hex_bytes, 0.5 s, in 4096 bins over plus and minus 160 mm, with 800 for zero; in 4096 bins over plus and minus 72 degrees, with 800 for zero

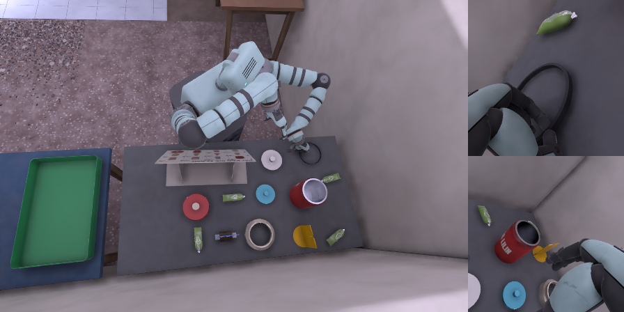R 239 788 392, 0 100 0, 66 0 -76, 81, tips 13 -10 103, 18 89 104, 3 90 105. L 492 1168 441, 0 100 0, -98 0 19, 0, tips 14 -31 90, 16 -44 92, 6 -37 56. Base. Camera 1172, 9 94 32, 100 -10 0

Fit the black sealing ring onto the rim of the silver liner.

8008008008008008000008008008008008008008008008008267FC34F7FE802A29FE88008008008008008008017FF7DB800800800
